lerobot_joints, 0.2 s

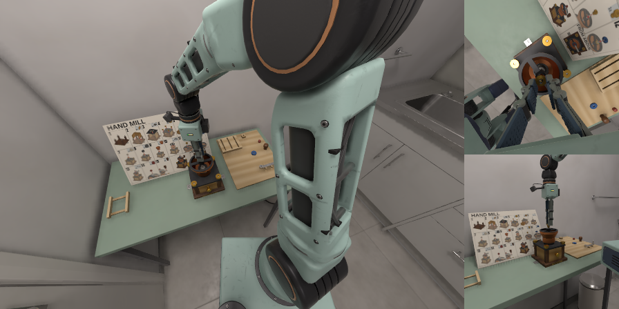R joints -27 17 11 108 -4 55 -51, 390 261 217, 1 -1 -100, 100 1 1, 20. Torso joints 378. Base. Camera -3 135 690, 64 0 -77, 0 -100 0
{"j1.pos": -27.3, "j2.pos": 16.9, "j3.pos": 10.6, "j4.pos": 107.9, "j5.pos": -4.4, "j6.pos": 55.4, "j7.pos": -50.7, "grip.pos": 14, "t1.pos": 378.0, "forward.pos": 0.0, "left.pos": 0.0, "turn_left.pos": 0.0}

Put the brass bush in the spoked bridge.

{"j1.pos": -27.4, "j2.pos": 17.6, "j3.pos": 10.6, "j4.pos": 108.7, "j5.pos": -4.7, "j6.pos": 53.9, "j7.pos": -50.4, "grip.pos": 0, "t1.pos": 378.0, "forward.pos": -0.1, "left.pos": 0.1, "turn_left.pos": 0.0}
